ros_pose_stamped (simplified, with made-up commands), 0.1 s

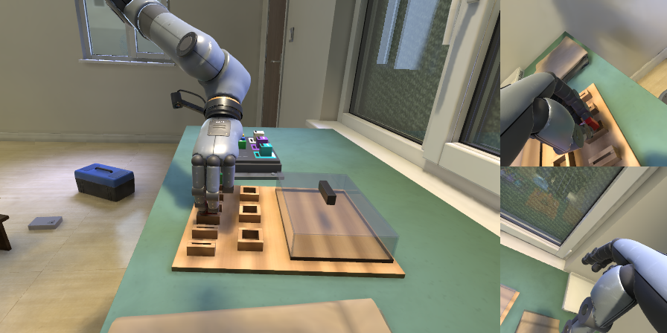R 505 21 1368, 0 0 -100, 100 0 0, 96, tips 17 -13 122, 29 106 124, 6 107 125, -18 107 121. L 364 164 831, 1 -9 -100, -14 99 -9, 2, tips 16 -39 122, 25 -58 124, 6 -57 124, -13 -40 60. Camera 476 -239 1054, -11 93 -36, 99 13 5
right_pose: {position: {x: 0.5048, y: 0.0208, z: 1.3677}, orientation: {x: 0.707, y: 0.707, z: 0.000, w: 0.000}}
right_gripper: {position: 0.0960}
right_thumb: {thumb_x: 0.0168, thumb_y: -0.0127, thumb_z: 0.1219}
right_index: {index_x: 0.0291, index_y: 0.1059, index_z: 0.1235}
right_middle: {middle_x: 0.0056, middle_y: 0.1070, middle_z: 0.1246}
right_ring: {ring_x: -0.0180, ring_y: 0.1068, ring_z: 0.1211}
left_pose: {position: {x: 0.3640, y: 0.1638, z: 0.8309}, orientation: {x: -0.072, y: 0.996, z: -0.046, w: 0.004}}
left_gripper: {position: 0.0018}
left_thumb: {thumb_x: 0.0159, thumb_y: -0.0391, thumb_z: 0.1219}
left_index: {index_x: 0.0245, index_y: -0.0580, index_z: 0.1239}
left_middle: {middle_x: 0.0056, middle_y: -0.0569, middle_z: 0.1242}
left_ring: {ring_x: -0.0132, ring_y: -0.0401, ring_z: 0.0601}

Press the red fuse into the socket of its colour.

right_pose: {position: {x: 0.5049, y: 0.0208, z: 1.3677}, orientation: {x: 0.707, y: 0.707, z: 0.000, w: 0.000}}
left_pose: {position: {x: 0.3641, y: 0.1638, z: 0.8377}, orientation: {x: -0.072, y: 0.996, z: -0.046, w: 0.004}}
left_gripper: {position: 0.0000}
left_thumb: {thumb_x: 0.0254, thumb_y: -0.0835, thumb_z: 0.0916}
left_index: {index_x: 0.0225, index_y: -0.0330, index_z: 0.1109}
left_middle: {middle_x: 0.0056, middle_y: -0.0319, middle_z: 0.1082}
left_ring: {ring_x: -0.0132, ring_y: -0.0411, ring_z: 0.0581}
